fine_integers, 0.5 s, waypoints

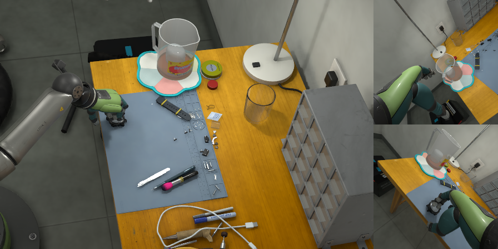R 517 27 774, 0 0 -100, 89 46 0, 43, tips 15 18 124, 24 75 126, 7 77 126, -10 40 66, -22 39 60. L 575 279 980, 0 0 -100, -100 -3 0, 96, tips 15 12 123, 21 -106 124, 4 -106 125, -13 -107 122, -28 -104 102. Camera 565 -1006 2131, 10 59 -80, 99 -5 9
51732,2719,77402,16267,26826,-6,4344,1520,1774,12423,2440,7495,12551,695,7740,12609,-994,4021,6649,-2159,3935,5994,57494,27946,98031,22565,-21849,-8,9600,1499,1194,12310,2112,-10562,12425,397,-10616,12531,-1257,-10692,12153,-2815,-10436,10223

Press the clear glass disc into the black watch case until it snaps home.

53675,3387,80456,16273,26853,-77,4385,1531,1756,12425,2340,7595,12551,600,7642,12514,-979,4032,6590,-2105,3929,5926,57490,27946,98020,22561,-21852,-13,9600,1498,1194,12310,2112,-10562,12425,397,-10616,12531,-1258,-10692,12153,-2816,-10436,10223
